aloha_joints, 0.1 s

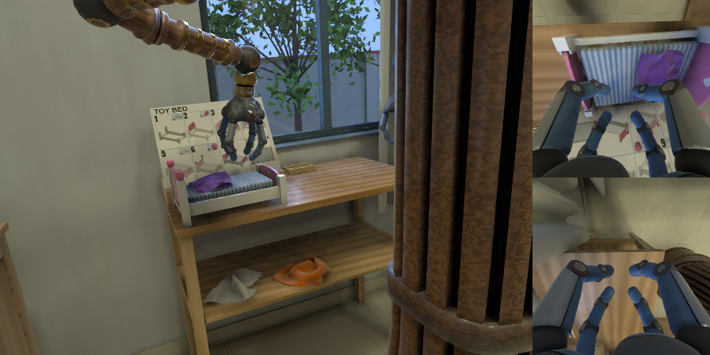R joints 71 75 -97 101 74 -86 -102, 635 -457 879, 0 1 -100, -68 73 1, 45, tips 0 -32 179, 33 0 179, 0 32 179, -32 0 179. L joints 42 93 -108 115 73 -76 28, 643 183 927, 17 12 -98, -66 75 -2, 61, tips 0 40 179, 40 0 179, 0 -40 179, -40 0 179. Torso joints 346. Base. Camera -446 514 1144, 90 -34 -26, -37 -92 -8
[0.739, 1.628, -1.890, 2.011, 1.277, -1.329, 0.493, 0.31, 0.000, 0.040, 0.179, 0.040, 0.000, 0.179, 0.000, -0.040, 0.179, -0.040, 0.000, 0.179, 1.245, 1.305, -1.688, 1.761, 1.291, -1.503, -1.783, 0.23, 0.000, -0.032, 0.179, 0.033, 0.000, 0.179, 0.000, 0.032, 0.179, -0.032, 0.000, 0.179, 0.346, 0.000, 0.000, 0.000]

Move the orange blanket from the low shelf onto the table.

[0.743, 1.627, -1.851, 1.981, 1.358, -1.335, 0.445, 0.31, 0.000, 0.040, 0.178, 0.040, 0.000, 0.179, 0.000, -0.040, 0.179, -0.041, 0.000, 0.179, 1.245, 1.305, -1.688, 1.762, 1.291, -1.503, -1.783, 0.23, 0.000, -0.032, 0.179, 0.033, 0.000, 0.179, 0.000, 0.033, 0.179, -0.033, 0.000, 0.179, 0.346, 0.000, 0.000, 0.000]
